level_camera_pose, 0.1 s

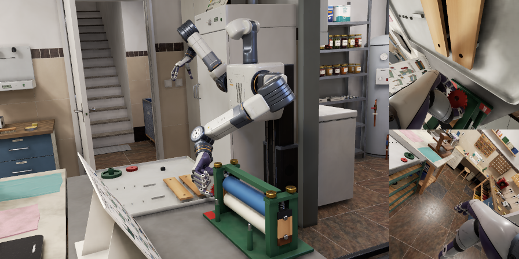R -82 121 2203, 0 100 0, -93 0 -36, 96, tips 15 -12 123, 21 106 124, 4 106 125, -13 107 122, -28 104 102. L 46 439 1103, 58 41 -71, 79 -50 35, 27, tips 15 -16 124, 15 -70 125, 6 -45 63, -10 -43 56, -22 -42 51. Base. Camera 501, -1 20 98, 100 6 0
R480530801500600500407500464096t500500500i500500500m500500500r500500500l500500500 L511610526558541429579450535027t500500500i500500500m500500500r500500500l500500500 B500500500

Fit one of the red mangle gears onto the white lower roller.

L512610524558541430579450536012t500481496i503519495r499500500l501500500
